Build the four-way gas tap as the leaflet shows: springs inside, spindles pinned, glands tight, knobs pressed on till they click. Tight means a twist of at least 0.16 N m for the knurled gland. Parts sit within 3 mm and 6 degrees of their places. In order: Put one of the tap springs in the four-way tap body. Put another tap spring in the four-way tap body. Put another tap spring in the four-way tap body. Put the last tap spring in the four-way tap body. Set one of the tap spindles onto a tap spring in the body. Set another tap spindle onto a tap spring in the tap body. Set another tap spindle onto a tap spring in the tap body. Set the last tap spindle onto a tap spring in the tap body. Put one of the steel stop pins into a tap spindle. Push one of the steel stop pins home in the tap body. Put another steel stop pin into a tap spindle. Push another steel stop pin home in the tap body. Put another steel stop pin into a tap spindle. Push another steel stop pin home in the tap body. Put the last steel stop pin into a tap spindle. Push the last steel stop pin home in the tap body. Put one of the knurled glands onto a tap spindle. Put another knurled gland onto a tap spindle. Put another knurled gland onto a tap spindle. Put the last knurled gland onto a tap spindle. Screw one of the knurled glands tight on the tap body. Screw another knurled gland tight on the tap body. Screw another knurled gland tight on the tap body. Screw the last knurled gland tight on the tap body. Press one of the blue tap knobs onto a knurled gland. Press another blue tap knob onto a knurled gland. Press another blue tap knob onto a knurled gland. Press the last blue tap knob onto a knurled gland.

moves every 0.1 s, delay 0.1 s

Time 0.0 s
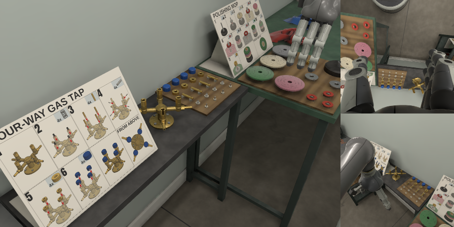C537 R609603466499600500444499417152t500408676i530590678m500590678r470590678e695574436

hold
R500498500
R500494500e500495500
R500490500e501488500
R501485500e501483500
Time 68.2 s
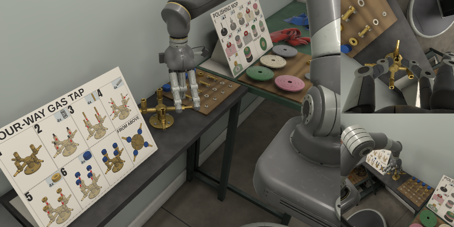C537 R511648476501600493523493403019t500478675i530620661m500520678r470623659e593532456

Ri500505496m500501500r500502498
R500497500
R500493500t500499500r500504497
R500488500m500501500
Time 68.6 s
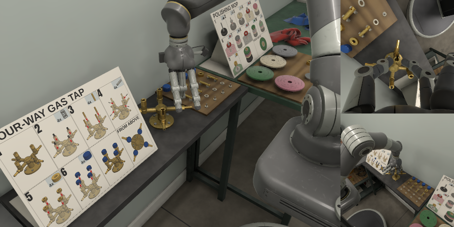C537 R511646476501600493523493403020t500477675i530624658m500521678r470623659e594532455

R500485500t500498500m500501500r500502498
R500485500m500501500
R500487500
R499489501
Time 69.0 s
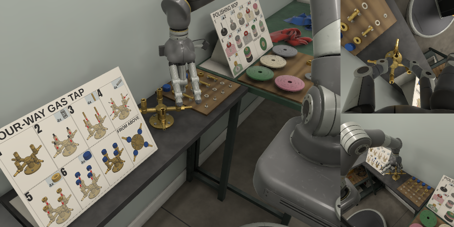C537 R511640476501600493523493403023t500476675i530625657m500522678r470625657e595529452

R500492501
R500496500
hold
hold
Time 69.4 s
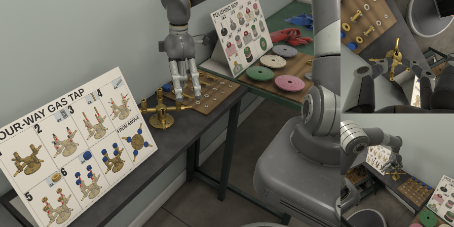C537 R511637476501600493523493403023t500476675i530625657m500522678r470625657e595528451

hold
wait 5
R504500506500503499500
R508501513500507499500
R512501521499511499500
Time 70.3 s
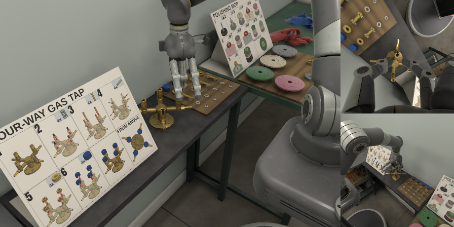C537 R512638479501600493518493402023t500476675i530625657m500522678r470625657e595528452

R516501527499514498500m500499500
R518502529499516498500t500503499i500498502m500495498r500497502
R517503528499516498500t500501500i500500499m500499500r500499500e506507507
R517503528500515498500t500502500i500499501m500497499r500499501
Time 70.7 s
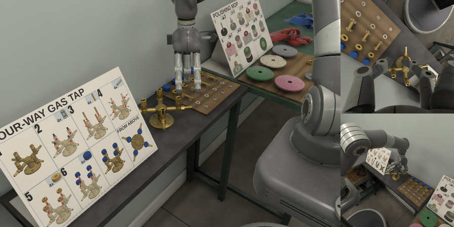C537 R520639491502600490494491401019t500477675i530624657m500519677r470623658e597531454

R517503530500515498500t500500501i500500499m500502501r500502499
R517503529499515498500t500501500i500502498m500497500r500500501
R518504529499515498500t500500501i500504497m500501501r500501500
R517505530500514498500i500503497
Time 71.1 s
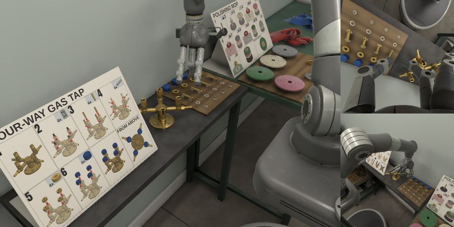C537 R528640505502599488470490405018t500477676i530621660m500519678r470624657e599534458

R517507531500512498500i500504497
R517510532500511498500e502515515
R518512534500510498500
R518512535500508499500
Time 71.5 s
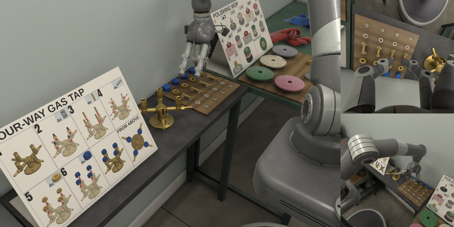C537 R536644519503599487454490412020t500477676i530625657m500520678r470624658e599541464

R517513535500508499500
R517514535500508498500
R517514534500508498500
R516517532501507499500
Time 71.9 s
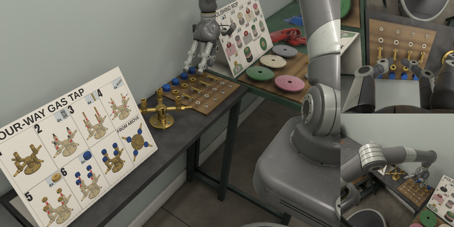C537 R543650535504599485443490419020t500477676i530624658m500520678r470624658e597550471

R514521527501506500500
R510524519e501522512
R506525511
R504521505
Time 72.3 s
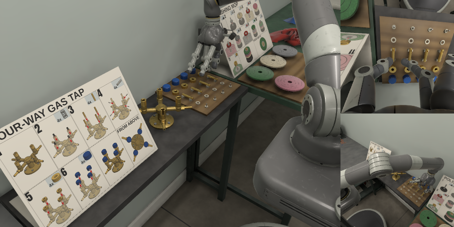C537 R548661544503599485438490422020t500477676i530624658m500520678r470624658e597560476

R502514503
R502507502
hold
R500500500
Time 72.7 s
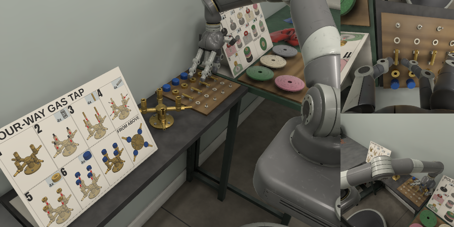C537 R549665545503599486438490422020t500477676i530624658m500520678r470624658e597562477

hold
hold
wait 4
R500502500
R500504500
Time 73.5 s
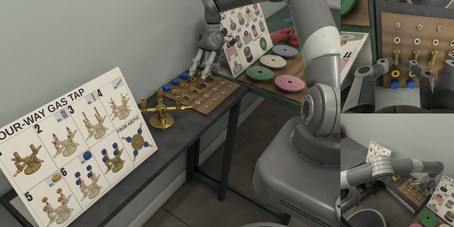C537 R549665545503599486438491422020t500477676i530624658m500520678r470624658e597562477

R500507499
R500508499500501499500
R500508500
R500507500500500500500
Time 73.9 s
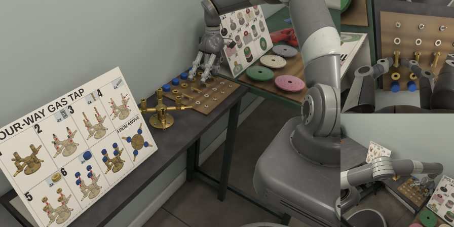C537 R549669545504599486438491422020t500477676i530624658m500520678r470624658e597564478

R500505500
R500503500
R500502500
hold
hold
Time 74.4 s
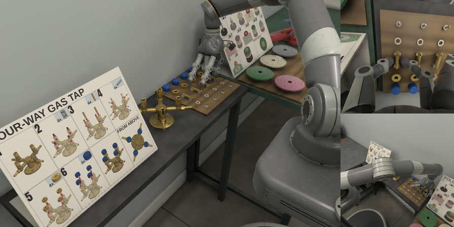C537 R549670545503599486438491422019t500478676i530624658m500520678r470624658e597564478

Rt500506500m500495500
hold
Rm500495500
Rt500502499m500498499
Rt500506498i500499500m500492497r500499500
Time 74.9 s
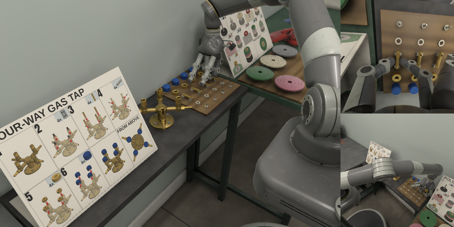C537 R549670545503599486438491422010t500482676i530624658m500516678r470624658e597564478

Rt500510496i500496503m500485494r500496503
Rt500515494i500493506m500478490r500493506
Rt500514494i500493506r500493506
Ri500494504m500480491r500494504
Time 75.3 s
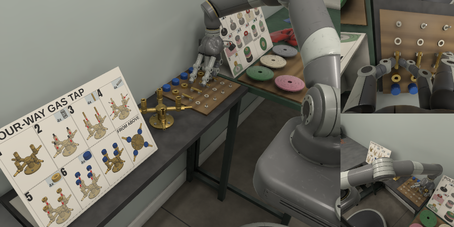C537 R549670545503599486438491422004t500485675i530615665m500512677r470615665e597564478

Ri500494504r500494504
Ri500495503r500495503
Ri500493504r500493504
Ri500493504r500493504
Ri500493504r500493504
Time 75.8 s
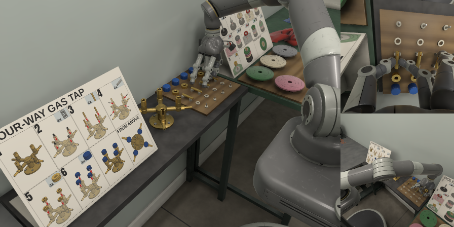C537 R549670545503599486438491422003t500485675i530605671m500512677r470605671e597565478

Ri500494503r500493503
Ri500495503r500494503
hold
Ri500496502r500495502
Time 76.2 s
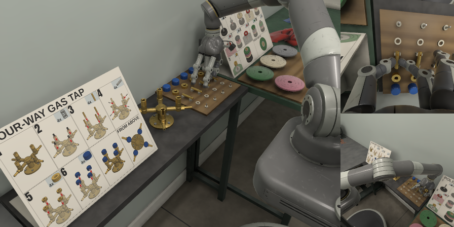C537 R549670545503599486438491422003t500485675i530599675m500512677r470598675e597565478

R499497499i500498501
R499490499
R498480497
R499472496
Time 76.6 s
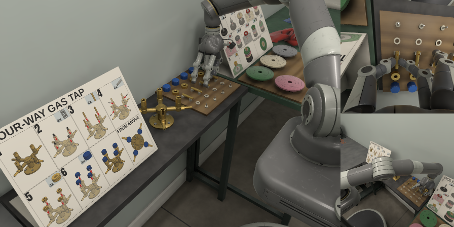C537 R548666544503599486438491422003t500485675i530598676m500512677r470594676e597562477

R502471494503499501500e511479489
R509478493508498502500
R515485492511498503500
R517488491513497503500
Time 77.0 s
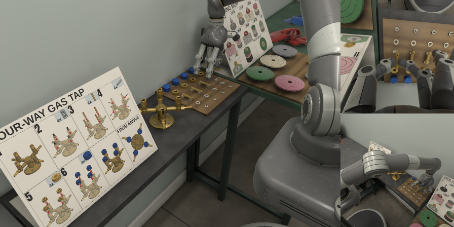C537 R552656541501600497440498420003t500485675i530598676m500512677r470594676e605550470

R518490491514496503500
R518490491514496504500
R519490491514497504500
R519490491514497504500
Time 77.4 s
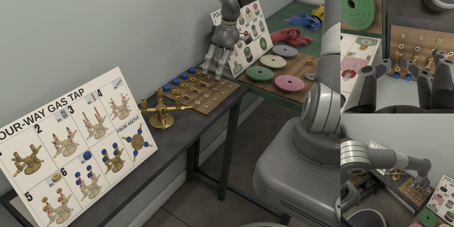C537 R560652538495598519444513418003t500485675i530598676m500512677r470594676e615536457

R518491491514496504500
R518491491514496504500
R517492492513497504500
R515493493512497503500e503483475
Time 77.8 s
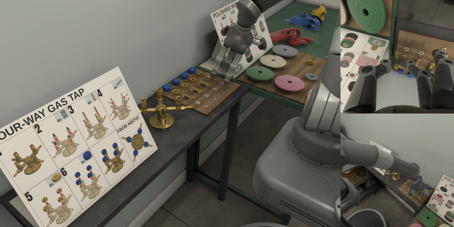C537 R568647535488591539447528420003t500485675i530598676m500512677r470594676e620525442

R512495494509497502500
R509497496507498502500
R506498498504499501500
hold
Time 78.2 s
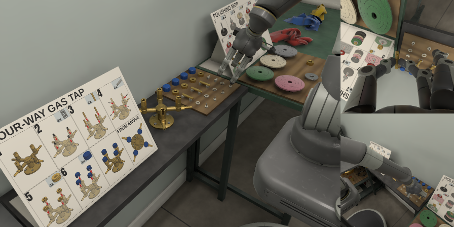C537 R572646533485586549449535422003t500485675i530598676m500512677r470594676e619520435

hold
R500500500
hold
R499499500501500500500
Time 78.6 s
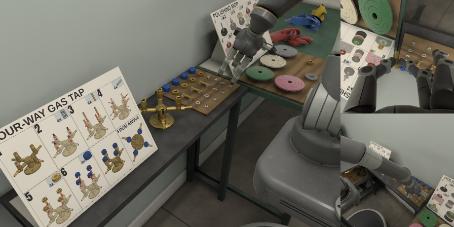C537 R572646533485586549449535422003t500485675i530598676m500512677r470594676e619520435

R497499502501499501500
R493498504502497502500
R488496507504496504500
R481495508506493506500
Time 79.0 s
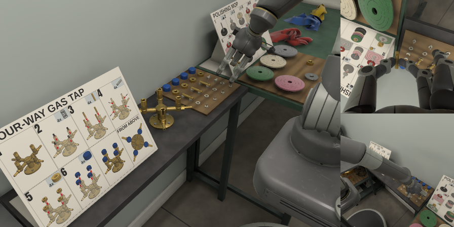C537 R569645535480583551451537421003t500485675i530598676m500512677r470594676e618520436

R476493507507491508500
R473492505507490509500
R469491502506488510500
R467491498505487511500e507506506
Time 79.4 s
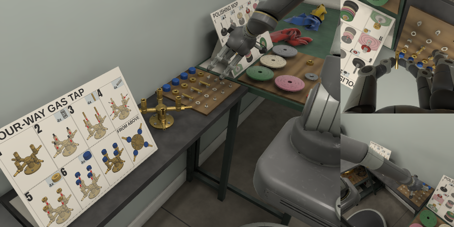C537 R555641537461574554459538418003t500485675i530598676m500511677r470594676e618521437

R470491495504487511500e500503505
R469491490503486510500e499502505
R473493487502487509500
R479495487501489508500e500503504
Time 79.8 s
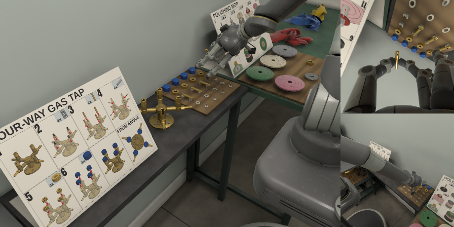C537 R542637533440565548470537412003t500485675i530598676m500511677r470594676e618522439

R484496488500491506500
R488497490500493504500
R494498495500496503500
hold
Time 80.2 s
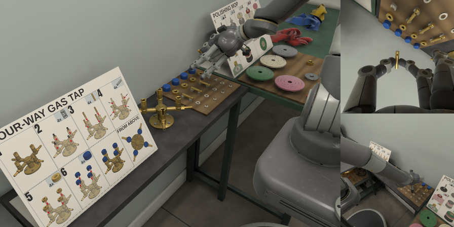C537 R536636529432560541476535409003t500485675i530598676m500511677r470594676e618523440

hold
R500500500
hold
R500500499499499500500
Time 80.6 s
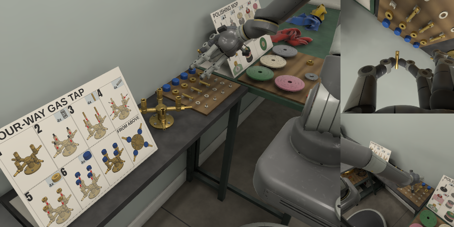C537 R536636529431560541477535409003t500485675i530598676m500511677r470594676e618523440

R498499495498497502500
R496498490497494503500
R494498485496491505500
R492498481495489506500
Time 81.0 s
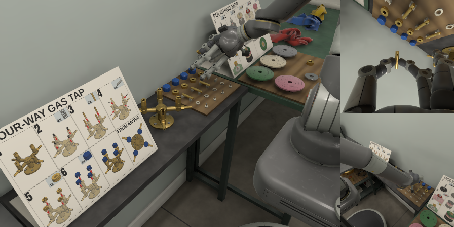C537 R534635524425558532483530406003t500485675i530598676m500511677r470594676e619524441

R492498479494487507500
R491497478493487507500
R491497479493487507500
R491498479494487507500
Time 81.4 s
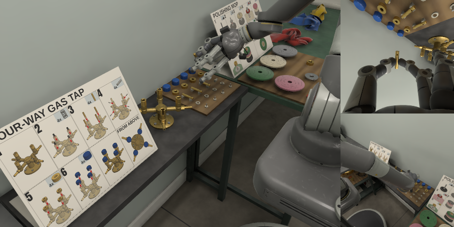C537 R530634514415552511499520402003t500485675i530598676m500511677r470594676e621527445

R492498479494487507500
R491497479494486508500
R491497480494487508500
R491498480493487507500
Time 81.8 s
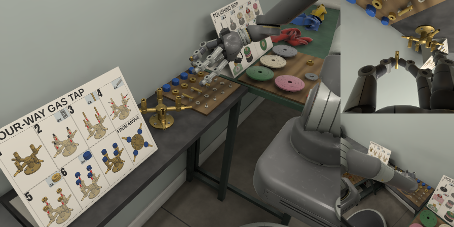C537 R526632504410542490517512402003t500485675i530598676m500511677r470594676e623533451

R491498479493487507500
R490498479494487507500e506520518
R490498479494487507500
R491498478494487507500
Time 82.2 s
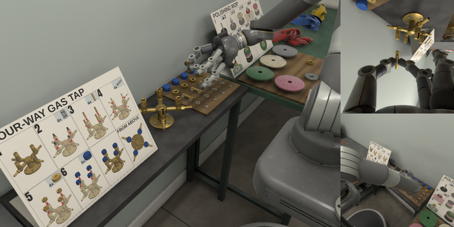C537 R522631494411531468535505407003t500485675i530598676m500511677r470594676e625541458

R490498479494487507500
R489500479494487507500
R487509478494489507500
R486517478495490506500
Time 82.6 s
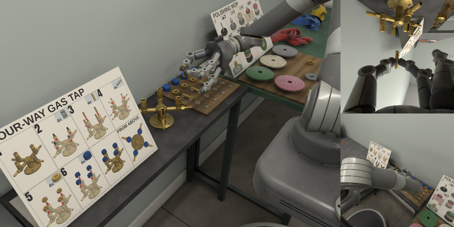C537 R517632484416518449552501414003t500485675i530598676m500511677r470594676e624551466

R487520481496492505500
R489520485497494503500
R494517492e497518510
R498514498
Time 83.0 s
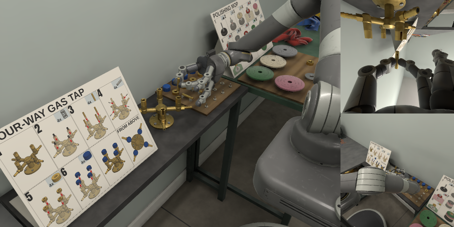C537 R513641478420511441560500420003t500485675i530598676m500511677r470594676e621561474

R500507500
R500502500500500500500
hold
hold
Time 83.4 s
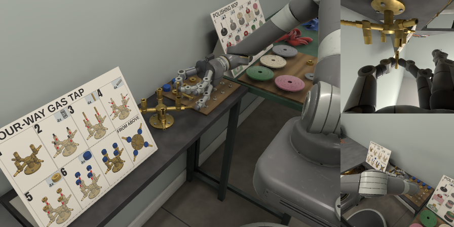C537 R513643478420511441560500420003t500485675i530598676m500511677r470594676e621563474

hold
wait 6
R501502499
R501503499
R501504499
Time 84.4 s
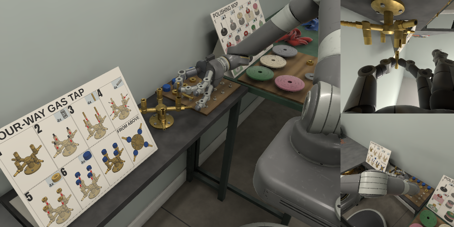C537 R513643477420511441559500420003t500485675i530598676m500511677r470594676e621563474

R501504499
R501504500
R500504500
R500505500
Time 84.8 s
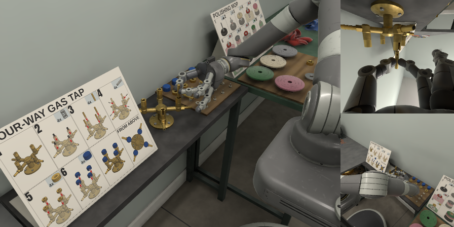C537 R514645477420511441560500420003t500485675i530598676m500511677r470594676e621565475

R500505500
R500504500
R500503499
R500504499
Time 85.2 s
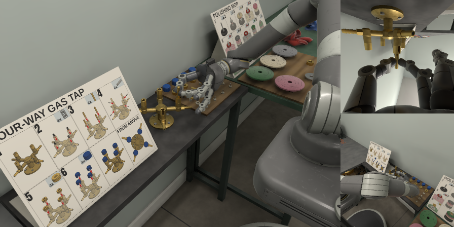C537 R514647477420511441560500420003t500485675i530598676m500511677r470594676e620566476

R500504500
R500504500
R500504499
R500503499
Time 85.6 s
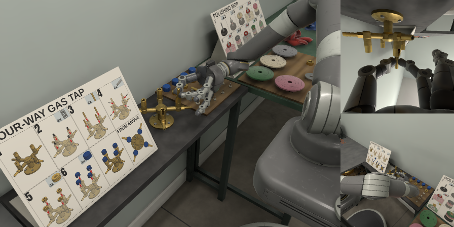C537 R514649477420511441560500420002t500485675i530598676m500511677r470594676e620567476

R500502499
R500502499
hold
hold
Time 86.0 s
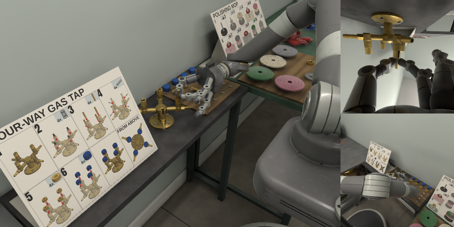C537 R514650477420511441559500420002t500485675i530598676m500511677r470594676e620568477

hold
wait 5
Rt500508497m500489496
Rt500501500m500499500
Rt500499500m500501500
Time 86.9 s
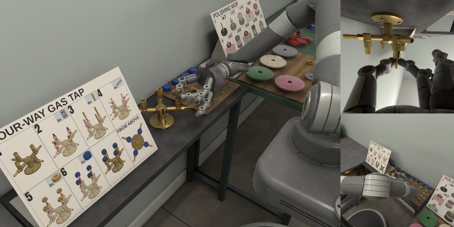C537 R514650477420511441559500420004t500485675i530598676m500512677r470594676e620568477

Rt500497500m500502500
Rt500497499m500504499
Rt500493500i500506497m500508500r500507497
Rt500492500i500515491m500508501r500516491
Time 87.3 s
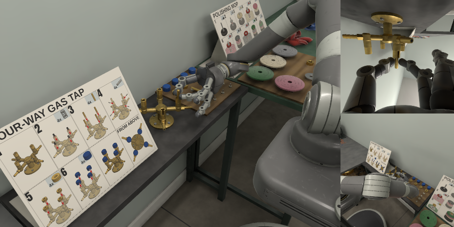C537 R514650477420511441560500420011t500481675i530598675m500515677r470595676e620568477

Ri500516490r500517491
Rt500497500i500515490m500504501r500516490
Ri500514490r500514491
Ri500511491r500513490
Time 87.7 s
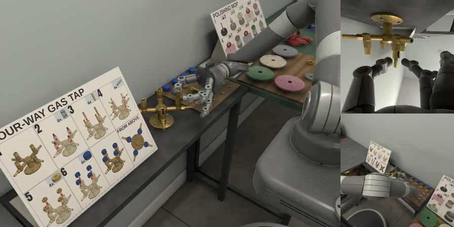C537 R514650477420511441560500420023t500475675i530617664m500522678r470615665e620568477

hold
Rr500504496
Ri500502498r500504496
hold
Rr500503497
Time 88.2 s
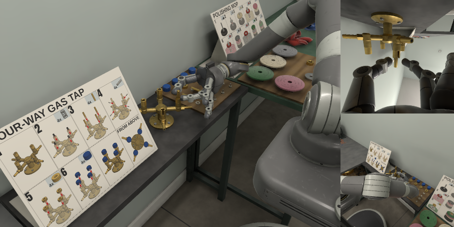C537 R514650477420511441560500420024t500475675i530624657m500522678r470620661e620568477

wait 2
Rr500503497
Rr500503497
R500499500501501499500m500501500
R499498500502502496500r500506494
R499497500503503493500t500498500m500502500
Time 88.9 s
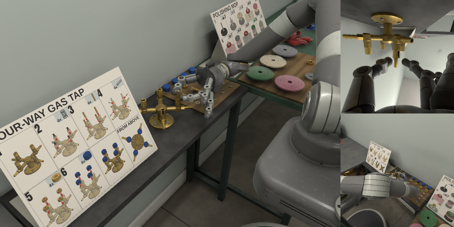C537 R513650477420513442559500419024t500475675i530624657m500523678r470618663e620565475

R499496499505504490500m500502500
R499496499507505489500t500497500m500503500
R499495499507505488500
R499495499506506488500m500502500
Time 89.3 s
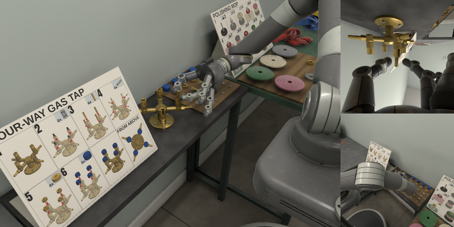C537 R513648477419530449553498415029t500473675i530625657m500525678r470619662e616550468

R499496499505507488500
R499496498505508488500
R499495498504508488500
R499495498504508488500e489472474
